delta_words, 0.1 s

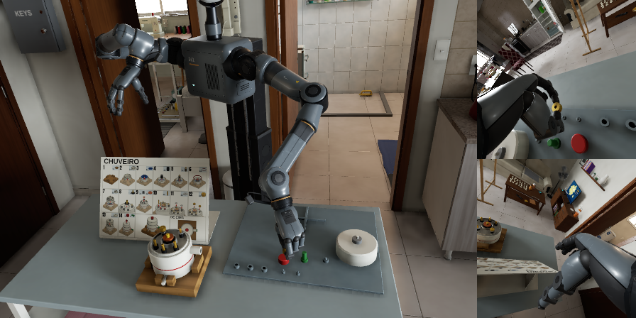R -410 426 1218, 0 100 0, -67 0 -74, 96, tips 17 -13 122, 29 106 123, 6 107 125, -18 107 121. L 80 783 826, 1 100 -1, -34 1 94, 6, tips 17 -30 107, 25 -59 109, 6 -44 66, -13 -41 59. Camera 1717, -4 48 88, 100 8 0

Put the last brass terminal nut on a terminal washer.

R right 0 tipaway 0 L left 52 up 17 away 10 cw 2 close 6t501497499i500503498m500500501r500500500
